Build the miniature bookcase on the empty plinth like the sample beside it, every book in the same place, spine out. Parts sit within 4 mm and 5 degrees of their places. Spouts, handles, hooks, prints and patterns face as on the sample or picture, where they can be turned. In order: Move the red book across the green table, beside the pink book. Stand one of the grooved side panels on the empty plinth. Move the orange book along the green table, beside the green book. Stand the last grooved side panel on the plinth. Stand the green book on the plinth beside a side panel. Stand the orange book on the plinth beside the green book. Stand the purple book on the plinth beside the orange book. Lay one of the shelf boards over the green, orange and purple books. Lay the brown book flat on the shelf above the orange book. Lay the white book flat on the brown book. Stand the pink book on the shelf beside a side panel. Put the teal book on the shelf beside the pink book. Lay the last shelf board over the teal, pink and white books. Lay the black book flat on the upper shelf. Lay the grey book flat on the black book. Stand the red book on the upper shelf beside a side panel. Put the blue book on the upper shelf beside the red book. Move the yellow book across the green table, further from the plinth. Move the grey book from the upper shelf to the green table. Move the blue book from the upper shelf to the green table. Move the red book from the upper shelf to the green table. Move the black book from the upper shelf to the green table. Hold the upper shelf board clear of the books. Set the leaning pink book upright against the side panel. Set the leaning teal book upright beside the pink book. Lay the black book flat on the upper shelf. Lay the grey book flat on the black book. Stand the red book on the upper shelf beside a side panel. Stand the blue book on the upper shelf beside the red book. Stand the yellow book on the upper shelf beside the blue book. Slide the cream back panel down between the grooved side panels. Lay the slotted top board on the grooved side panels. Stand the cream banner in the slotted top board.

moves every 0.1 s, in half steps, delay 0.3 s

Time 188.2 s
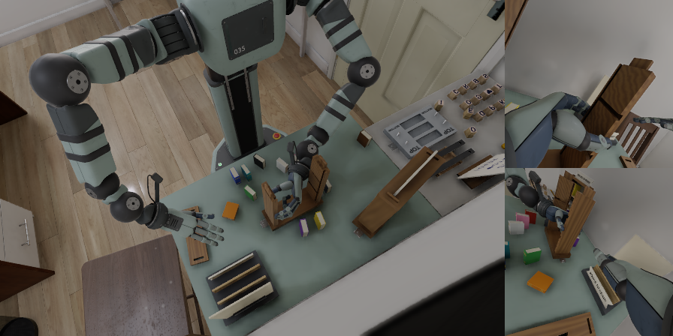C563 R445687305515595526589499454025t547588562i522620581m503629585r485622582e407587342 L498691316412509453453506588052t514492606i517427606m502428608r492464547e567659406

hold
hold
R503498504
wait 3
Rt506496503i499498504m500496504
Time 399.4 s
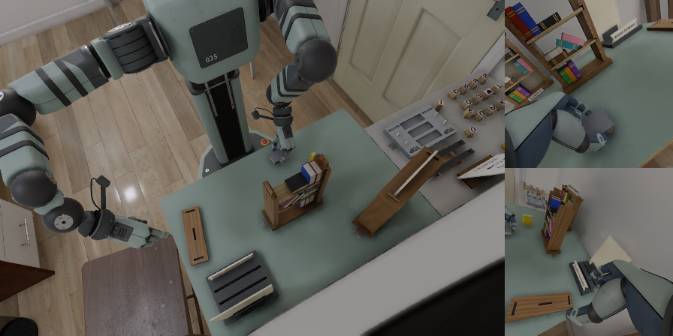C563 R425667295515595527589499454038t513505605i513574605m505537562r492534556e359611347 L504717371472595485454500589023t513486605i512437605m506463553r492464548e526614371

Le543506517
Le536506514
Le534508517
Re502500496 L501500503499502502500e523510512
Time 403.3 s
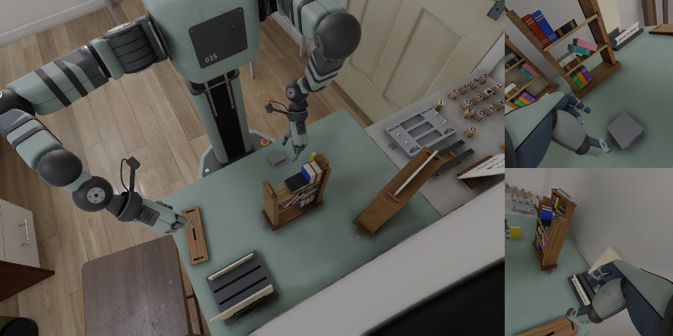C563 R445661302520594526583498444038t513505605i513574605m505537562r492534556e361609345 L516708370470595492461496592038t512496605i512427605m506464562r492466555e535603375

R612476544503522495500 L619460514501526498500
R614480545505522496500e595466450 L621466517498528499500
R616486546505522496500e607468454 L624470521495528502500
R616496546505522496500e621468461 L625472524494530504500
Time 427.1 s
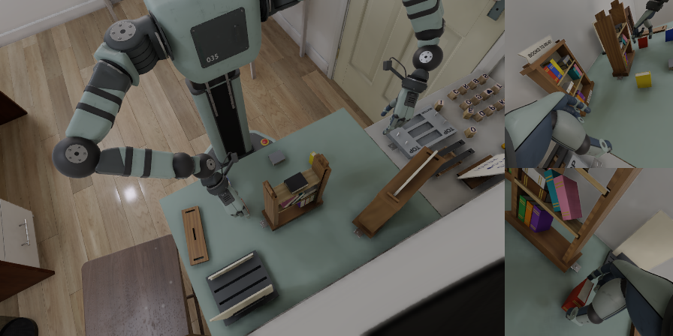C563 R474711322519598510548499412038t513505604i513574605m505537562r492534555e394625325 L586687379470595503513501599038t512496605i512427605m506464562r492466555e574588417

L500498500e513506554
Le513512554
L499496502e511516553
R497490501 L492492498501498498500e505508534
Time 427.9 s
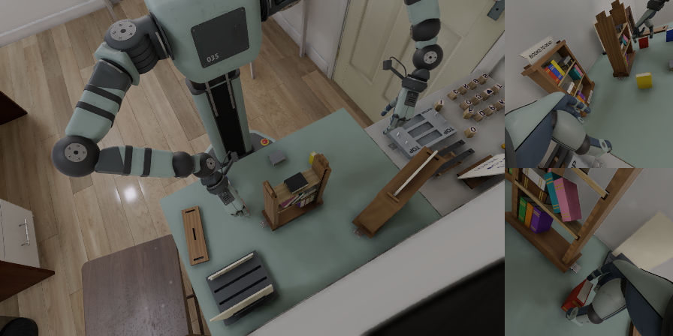C563 R474709323519598510548499412038t513505604i513574605m505537562r492534555e394625325 L585686378470595503513501599038t512496605i512427605m506464562r492466555e579589441

R421464457502472496500e395478552 L417436439495482493500
R403462448503468495500e389484567 L408434437495480493500
R395460442505464496500 L408434437496480495500
R393460441505462496500 L409438436496480495500
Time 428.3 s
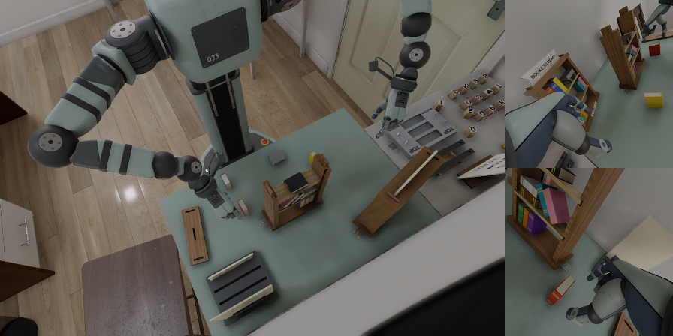C563 R466702318518597513557500418038t513505604i513574605m505537562r492534555e384620328 L573677369473596498504503600038t512496605i512427605m506464562r492466555e576581441

R397460443505462494500 L410442434496480494500
R407464448505464496500 L407446432496480494500
R421468457504470497500 L403450430497478496500
R443476471504478497500 L407464436499476497500
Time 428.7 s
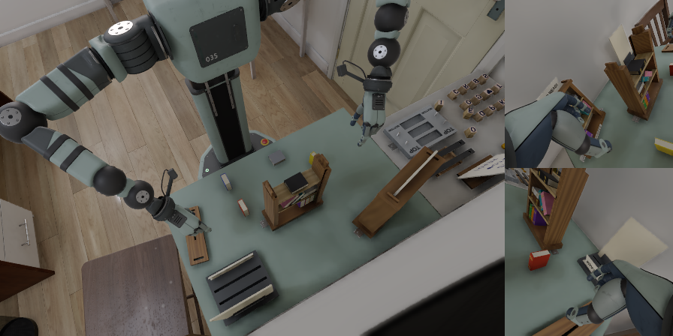C563 R443694305517596520577500436038t513505604i513574605m505537562r492534555e363616342 L553663354479597491489507599038t512496605i512427605m506464562r492466555e567569434

R464484482503486499500 L409480440501476498500
R483490494 L419506447504478500500
R497496501500498500500 L435532460508478502500
L446552470510480503500
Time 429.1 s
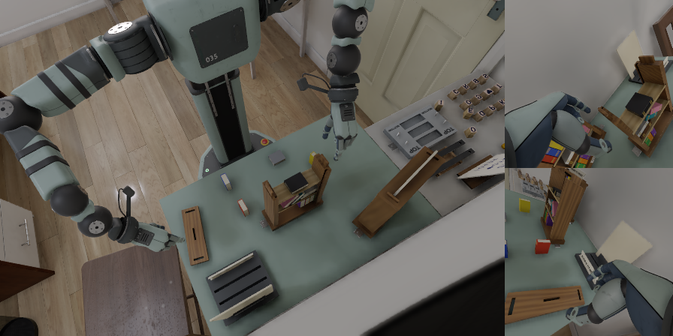C563 R427688296515595526588499452038t513505604i513574605m505537562r492534555e360615346 L533654339484598487473508596038t512496605i512427605m506464562r492466555e548557418

R503498504 L452562475508482502500
L468556484505488503500
L485540494502494501500
L497522501
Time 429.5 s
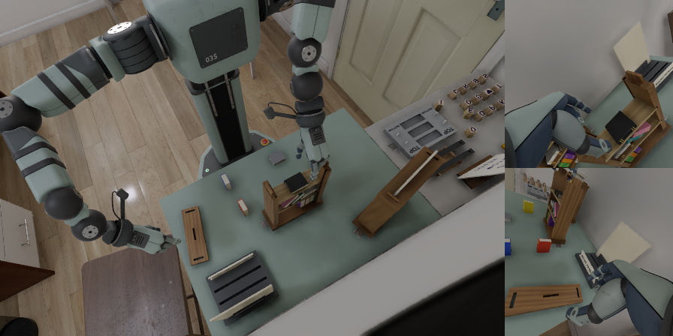C563 R426687295515595527589499454038t513505604i513574605m505537562r492534555e361614345 L520660330485598490460503591038t512496605i512427605m506464562r492466555e529559400

hold
hold
hold
hold
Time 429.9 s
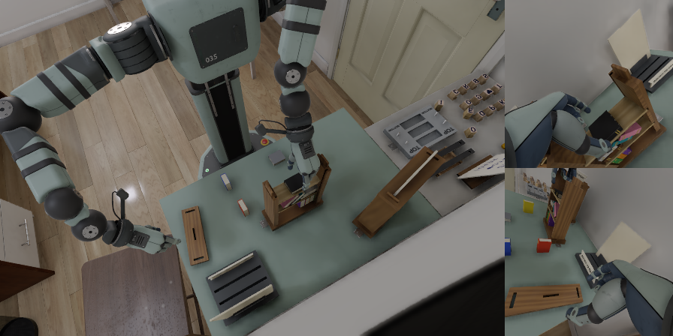C563 R426687295515595527589499454038t513505604i513574605m505537562r492534555e360614345 L515669327486599492454500589038t512496605i512427605m506464562r492466555e523565391

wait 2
R503498504 L503500504
L504500506
R503496504 L504500506
L503498504
R501498503
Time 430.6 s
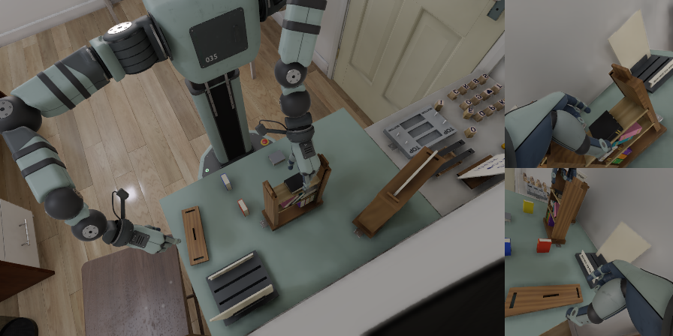C563 R426687295515595527589499454038t513505604i513574605m505537562r492534555e361614345 L515670327486599492454501589038t512496605i512427605m506464562r492466555e524565391

hold
L501502503
L501508503500498500500
L502516501
L500524500500498500500
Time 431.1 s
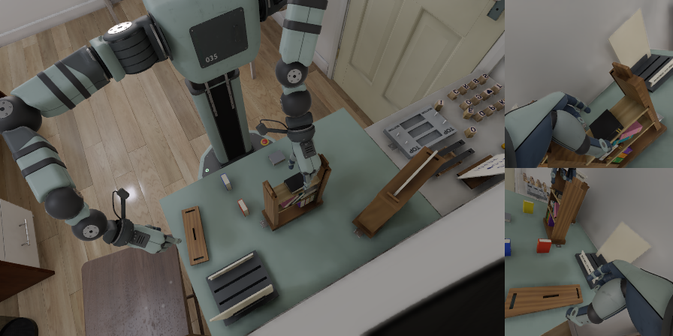C563 R426687295515595527589499454038t513505604i513574605m505537562r492534555e361614345 L516670328485599492454500589038t512496605i512427605m506464562r492466555e524565392

L499528502
L501522503500498500500
L501512503
hold
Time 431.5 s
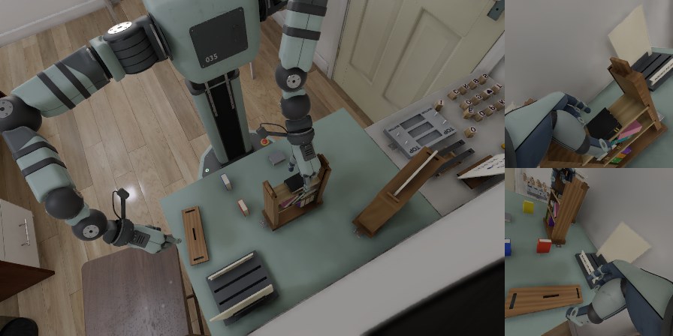C563 R426687295515595527589499454038t513505604i513574605m505537562r492534555e361614345 L516672327486599492453500588038t512496605i512427605m506464562r492466555e524567389

L501500503
hold
hold
Lt500499500i500503500
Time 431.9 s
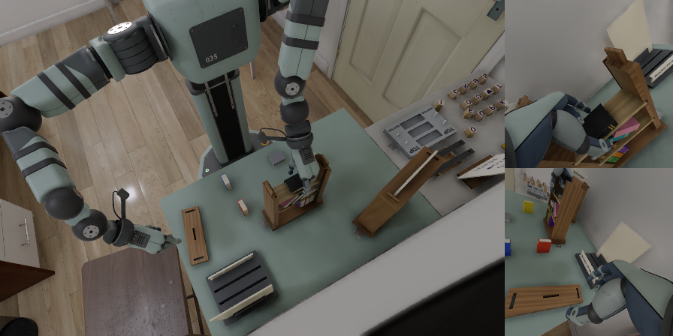C563 R426687295515595527589499454038t513505604i513574605m505537562r492534555e361614345 L516677327486599492452500588038t512496605i512427605m506464562r492466555e523570387

Lt500497500i500504500
Li500504500
Lt500497500i500505500
Lt500497500i500505500
Li500505500
Lt500497500i500505500
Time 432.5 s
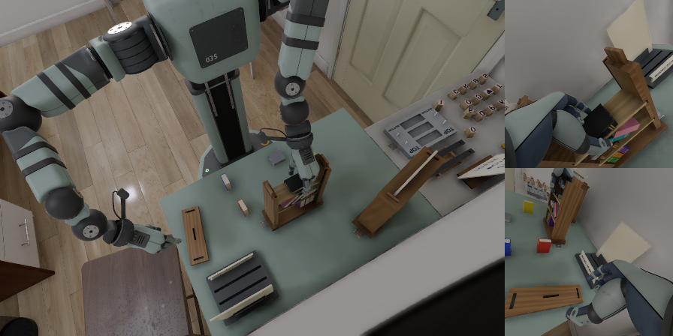C563 R426687295515595527589499454038t513505604i513574605m505537562r492534555e361614345 L516677327486599492452500588034t512494605i512430605m506464562r492466555e523570387

Lt500497500i500506500
Lt500496500i500506500
Lt500496500i500506500
Li501504499
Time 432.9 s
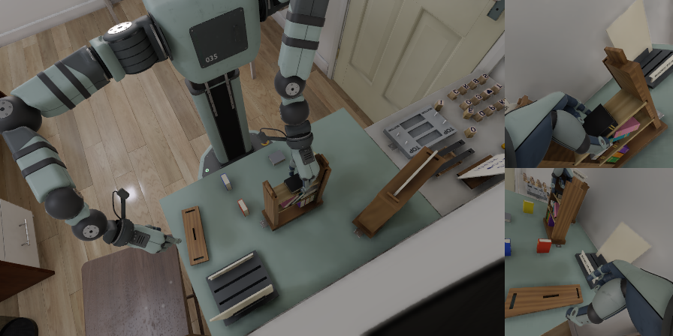C563 R426687295515595527589499454038t513505604i513574605m505537562r492534555e361614345 L516677327486599492452500588028t513490605i512436605m506464562r492466555e523570387

Lt501491499i502508498m500500498r500500498
Lt501486498i502513497m500500497
Lr500500497
Lt500486498i501514497m500500497
Lm500500497r500500498
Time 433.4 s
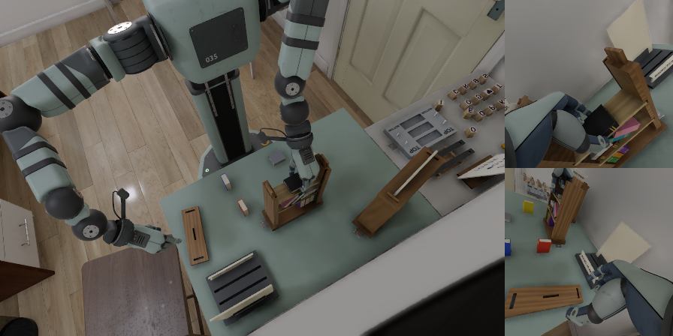C563 R426687295515595527589499454038t513505604i513574605m505537562r492534555e361614345 L516677327486599492452500588025t513489605i513439605m506464562r492466555e523570387

L501494503t501486498r500500498
L501486503
L495480511m500500497r500500498
L482482522500502500500
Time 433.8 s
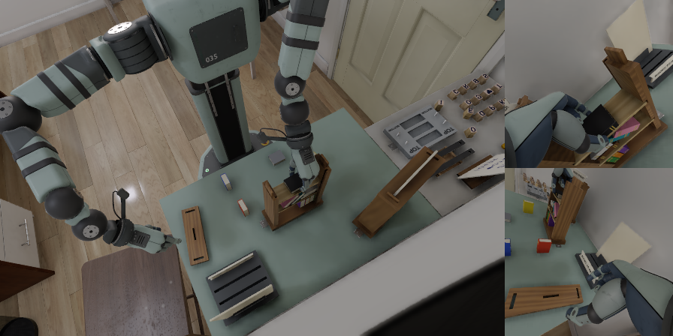C563 R426687295515595527589499454038t513505604i513574605m505537562r492534555e361614345 L516677327486599492452500588024t513488605i512440605m506464558r492466552e523570387

L467492539r500500498e491488509
L451502556499504502500e479492502
L443522563m500499499r500499498e464504491
L440546559499504502500e473534468
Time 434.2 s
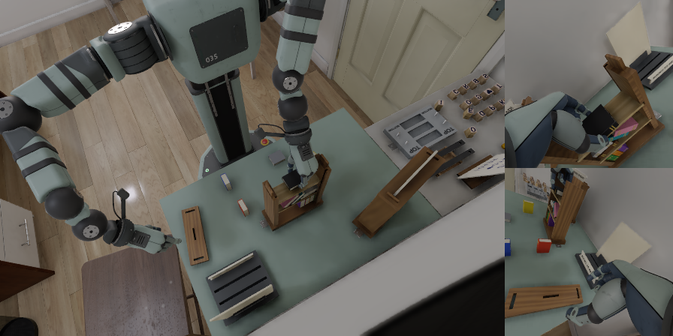C563 R426687295515595527589499454038t513505604i513574605m505537562r492534555e361614345 L514674329486599492453500588024t513488605i512440605m506464555r492466550e522567389

L445570550e494570445
L458590534e511606431
L466602523500498500500m500499499r500499499e519634431
L473604518e518642447
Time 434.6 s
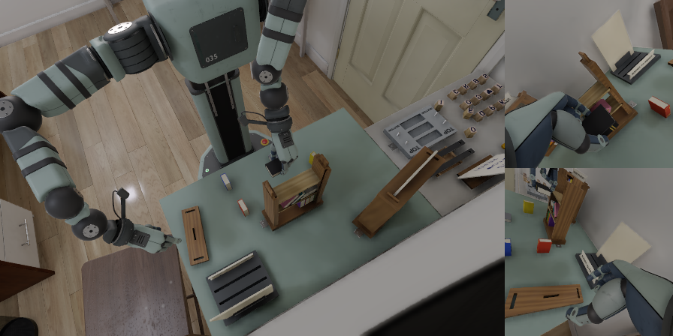C563 R426687296515595526589499454038t513505604i513574605m505537562r492534555e361614345 L502679341484598492455500589024t513488605i512440605m506463553r492465548e517569387

L478600513501498498500e518636464
L485588508e521618481
L492568503e524592492
L501544498e521558502
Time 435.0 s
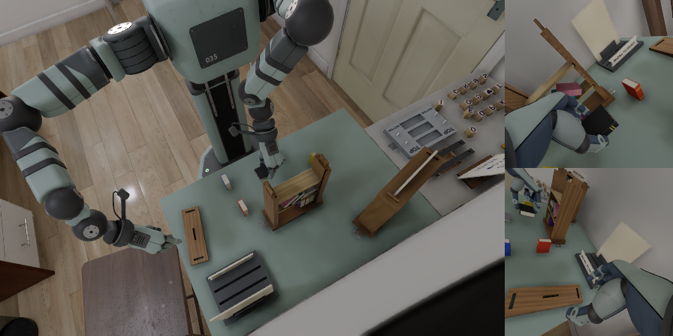C563 R426687295515595527589499454038t513505604i513574605m505537562r492534555e361614345 L494697346484598492455500589024t513488605i512440605m506462553r492465547e520595373

Re505504496 L505524498e514530503
Le504512500
Re505494496 L501500503498498499500
hold
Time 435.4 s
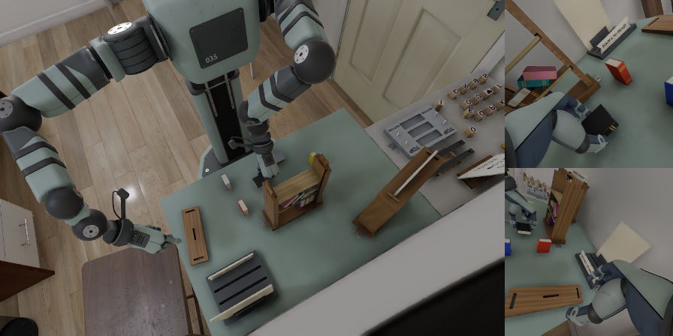C563 R426687295515595526589499454038t513505604i513574605m505537562r492534555e360615345 L492716347486599493454500589025t513488605i512440605m506462552r492464547e524616371

L499496502500500500500
L501500503
L502498501
hold
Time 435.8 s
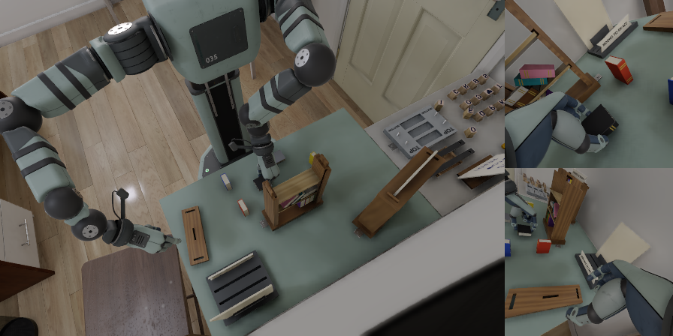C563 R426687295515595526589499454038t513505604i513574605m505537562r492534555e360614345 L492717346486599492454501589025t513488605i512440605m506462552r492464547e524617371

hold
L502504501
L503508499501502503500
L503510499
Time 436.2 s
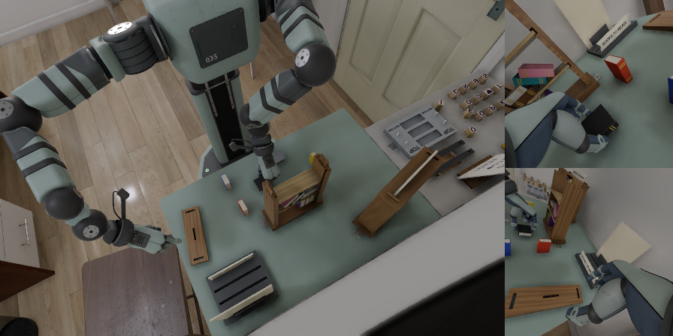C563 R426687295515595527589499454038t513505604i513574605m505537562r492534555e360614345 L492717346486599493454500589025t513488605i512440605m506462552r492464547e525617371

L504510500501502503500
hold
hold
Lt499486498
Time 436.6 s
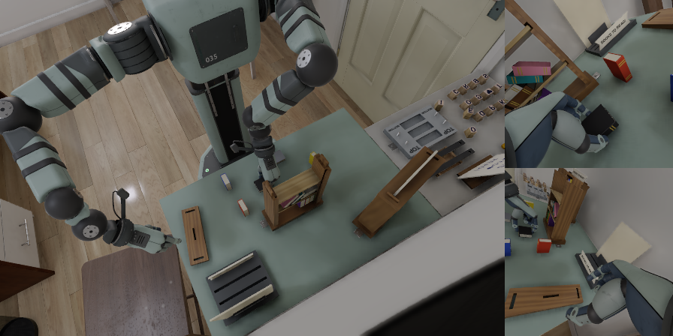C563 R426687295515595527589499454038t513505604i513574605m505537562r492534555e360614345 L492719346484599493455499589025t513488605i512440605m506462552r492464547e526617371

hold
hold
Rt500498500i501502500m500500503
Rt500494501i503508501m499504519
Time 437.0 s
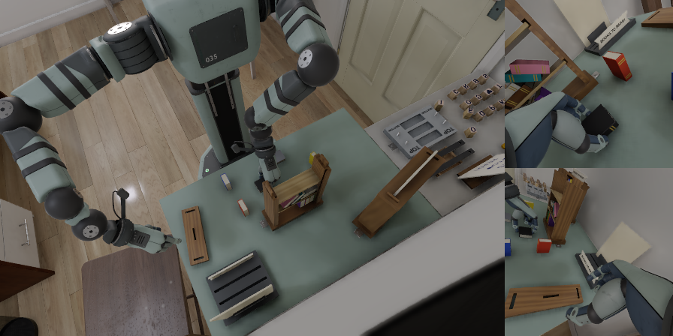C563 R426687295515595527589499454038t513505604i513574605m505537562r492534555e360614345 L493720346484598494455498589025t512488605i512440605m506462552r492464547e526617371

Rt500488500i505512500m499524537
Rt500487499i505510500m500544538
Ri505508498m501545524
Rt500495499m501533508 Lt501486498
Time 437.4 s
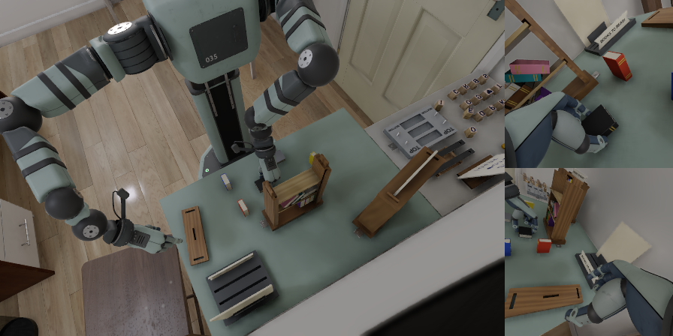C563 R426687295515595527589499454044t513501605i514579606m505537573r492534555e360614345 L493720346484598494455498589025t512488605i512440605m506462552r492464547e526617371

Rm501517500
hold
Rt500503501i500499500m500499499 Lt501490499i502510498
Rt500506501i500496500m500493500 Lt500497500i500504500
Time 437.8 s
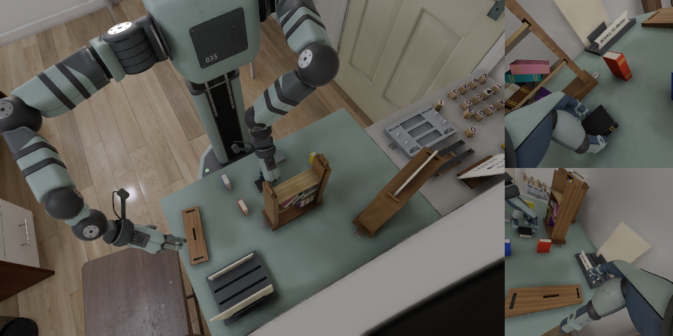C563 R426687295515595527589499454081t513490603i520587605m505585606r492534555e360614345 L493720346484598494455498589025t512488605i512440605m506462552r492464547e526617371

Rt500509501i500493500m500490500 Lt500501500i500499500
Rt500511500i500493499m500489500
Rt500511500m500489500 Lt500501500i500499500
Rt500511500i500494499m500489500 Li500499500
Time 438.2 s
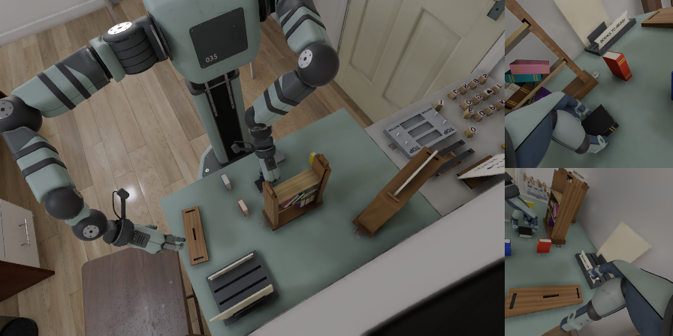C563 R426687295515595527589499454077t513494604i520582607m505584605r492534555e360614345 L493720346484598494455498589026t512489605i512439606m506462552r492464547e526617371

Rt500511500i500493500m500489500 Lt500503500i500497500
Rt500512500i500490500m500488500 Lt500506500i500492500m500501503r500501502
Rt500511500i500489500m500488500 Lt500507500i500489500m500501505r500501504
Rt500510500i500489500m500489500 Lt501504500r500500505
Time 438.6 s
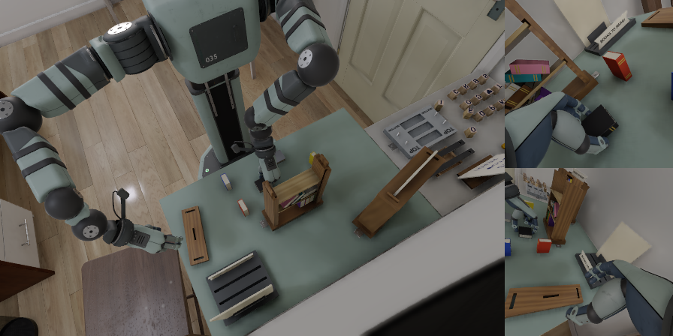C563 R426687295515595527589499454056t513505604i520575605m505573605r492534555e360614345 L493720346484598494455498589028t512490605i512437606m506462552r492464547e526617371

Rt500509500i500489500m500495500 Lt501501500i501496500m500500505r500501505
Rt500503500i500495500m500496500 Lt501499500m500500505r500501504
Rt500503500i500495500 Lr500501504
Rt500502499i500498499m500497499 Lm500501503
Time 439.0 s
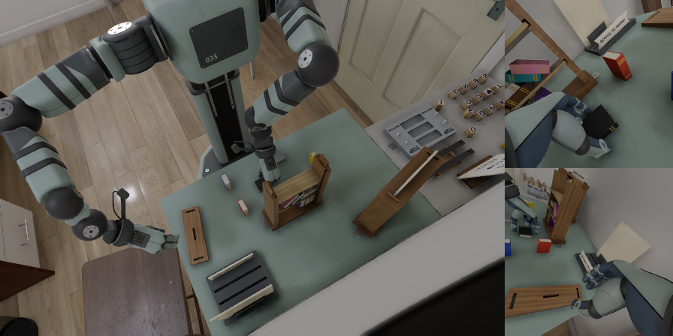C563 R426687295515595527589499454027t513519605i520561606m505557605r492534555e360614345 L493720346484598494455498589039t512496605i512427606m506463557r492465551e526617371

Rt500507498i500496499m500496499r500500498
Rt500501500i500499500m500500501r500500501
R503498504t500502500i500499500m500499500r500500499 L499498502
R508496506496494503500t500497501i500501500m500502500r500500501 L501488503
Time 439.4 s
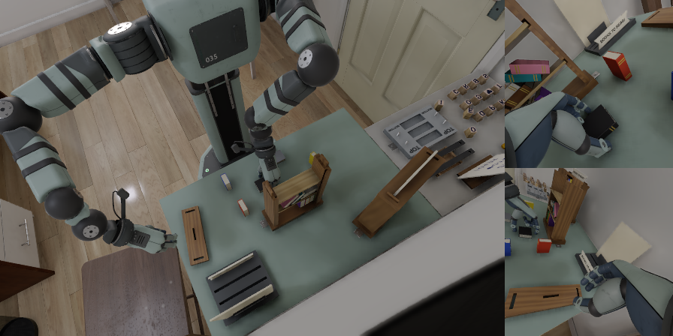C563 R426687295515595527589499454019t513523604i520555605m505554605r492534555e360614345 L493720346484598494455498589038t513495605i513427606m506463562r492466555e526617371

R516496513491488504500t500499501m500501500 L503476504
R532496521484478510500 L513470509500502500500
R546494528476468512500 L527470514499506502500e537470510
R560492537469458516500 L555468519498510504500e570458525
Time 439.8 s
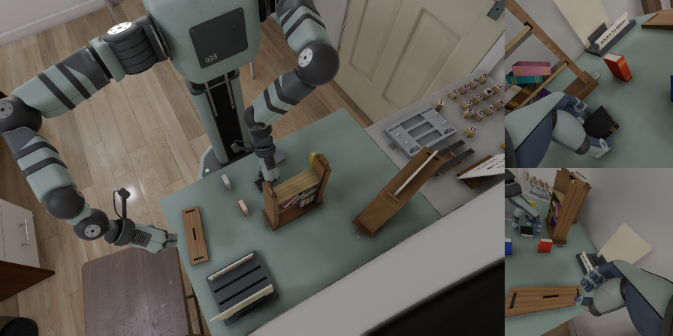C563 R427687296513596525590499457017t513525604i520554605m505554605r492534555e361614345 L493718346484598494455498589037t513495605i513427606m506464562r492466556e526617371

R569492545463452519500 L582468529498514504500e595446542
R573492546460448522500 L596466536500516504500e611440564
R573492546460448522500 L603462539500518504500e620442586
R570494547460448520500 L605462540498520504500e617454605
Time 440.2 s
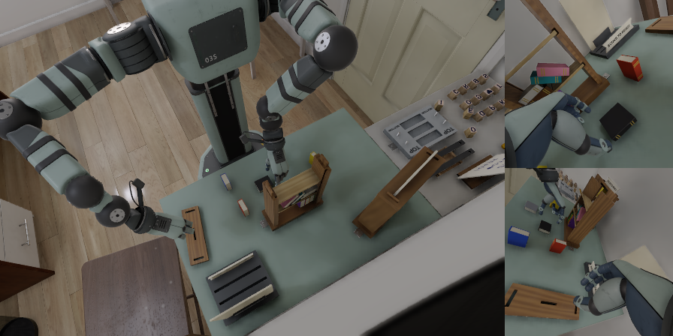C563 R437686302498600507598503482018t513524605i520555605m505555605r492534555e364612342 L501711349482598494460498592037t513495605i513427606m506464562r492466556e535609374

R569494549460446520500 L606462539498522504500e607464620
R568494546462446521500 L604464538497522505500e586470625
R568496546462448521500 L604466538497520505500e567472624
R568496546460448520500 L606470539498520504500e545476613
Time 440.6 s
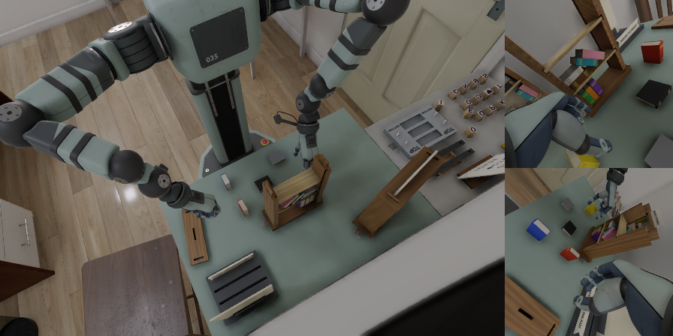C563 R453685310486595473596519518018t513524605i520555605m505555605r492534555e374607334 L524704357479598497473497596037t513495605i513427606m506464562r492466556e560597392

R567496545460448520500 L609472538498520504500e529476600
R567496545460448520500 L608472540498520504500
R565498544462448521500 L604472538498520504500
R565498544460446520500 L606472539500520504500
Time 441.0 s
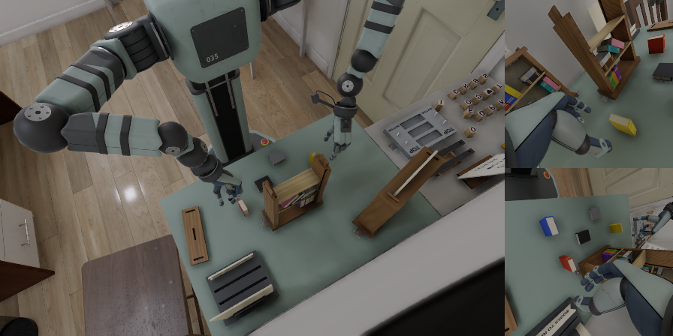C563 R468684319489580441578544545018t513524605i520555605m505555605r492534555e395600326 L547697366475597498488498599037t513495605i513427606m506464562r492466556e575591419

R564498542460446520500e634488524 L603476539500520504500
R562498541462448521500e627496533 L590478535498518504500
R561498543462448521500 L573482528499514502500
R560496542460448520500 L547486517501510503500
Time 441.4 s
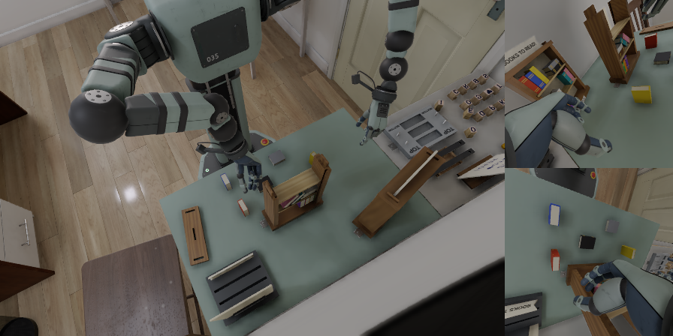C563 R482683327504561421552566553018t513524605i520555605m505555605r492534555e425594325 L568692373472596501501500600037t513495605i513427606m506464562r492466556e578587436

R559496539460448520500 L526490511502506501500
R560498537460448520500 L511494505
R560498533463450519500e570512556
R553496518469458518500e545512539
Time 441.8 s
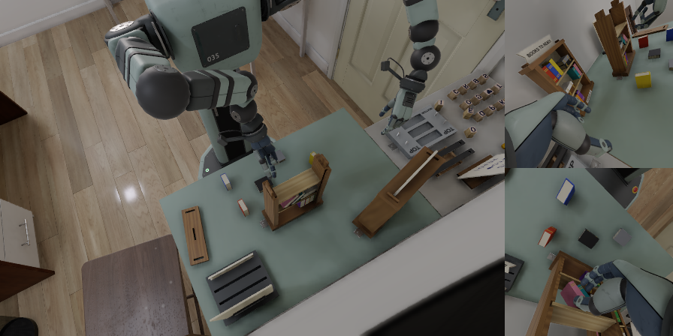C563 R499682337534535413515589542018t513524605i520555605m505555605r492534555e452592335 L585688379470595503513501599037t513495605i513427606m506464562r492466556e579589440

R546498503476468512500
R529498488487482507500
R516498481495492502500
R506498488
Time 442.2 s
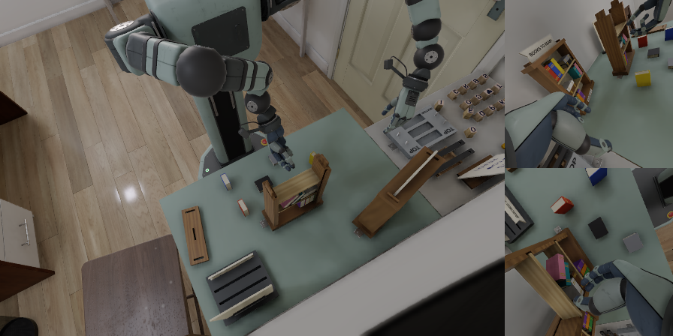C563 R512681343557521421493598521018t513524605i520555605m505555605r492534555e467594347 L587687380470595504513500599037t513495605i513427606m506464562r492466556e579589440

hold
hold
hold
hold
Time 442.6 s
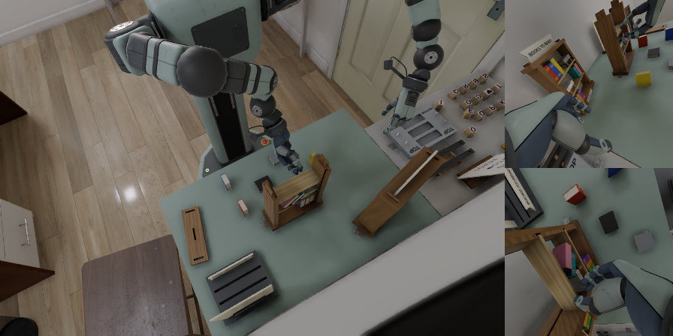C563 R517681340563518425488598513018t513524605i520555605m505555605r492534555e468594347 L586688380470595504513500599037t513495605i513427606m506464562r492466556e579589440

hold
hold
R496498500
R494500499 L494498499
R493500501 L492498498
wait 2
